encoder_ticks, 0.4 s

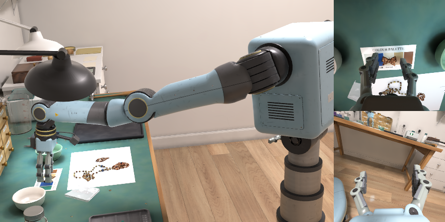R joints -28 42 86 -25 58 -148, 322 -334 679, 65 76 -7, 74 -61 29, 104. L joints 71 27 23 10 -84 12, 647 547 778, 10 7 -99, 60 -80 1, 56. Torso joints 329. Camera -549 1357 1497, 60 -72 -35, -78 -62 -6
1734,2530,3026,1763,2709,365,104,2858,2352,2314,2157,1088,2189,56,329

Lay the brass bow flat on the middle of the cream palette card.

1734,2530,3026,1764,2709,365,104,2718,2380,2616,2224,971,2246,56,329
